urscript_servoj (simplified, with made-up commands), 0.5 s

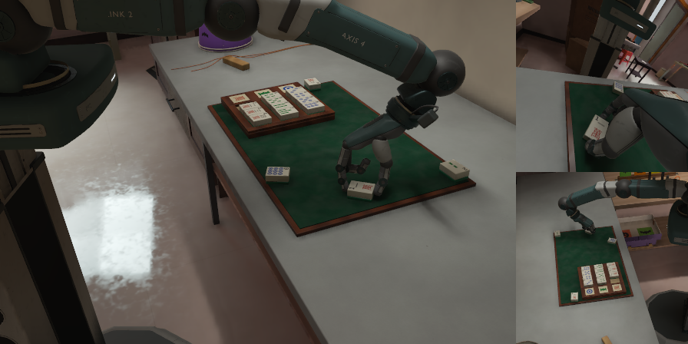R joints -3 85 31 102 -154, 612 -4 900, -5 -27 -96, -95 31 -4, 27, tips 15 18 124, 15 75 126, 7 44 74. Torso joints 747. Base. Camera 489 -762 1412, -7 84 -53, 100 5 -6
servoj([-0.0451, 1.4818, 0.5479, 1.7722, -2.6808])
rq_move(184)
set_thumb([0.015, 0.018, 0.124])
set_index([0.015, 0.075, 0.126])
set_middle([0.007, 0.044, 0.074])
set_torso([0.747])
set_base([0.000, 0.000, 0.0000])

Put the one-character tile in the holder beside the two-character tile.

servoj([-0.0947, 1.2697, 0.8729, 1.5877, -2.4921])
rq_move(226)
set_thumb([0.016, 0.029, 0.122])
set_index([0.016, 0.063, 0.123])
set_middle([0.007, 0.044, 0.070])
set_base([0.000, 0.000, -0.0003])
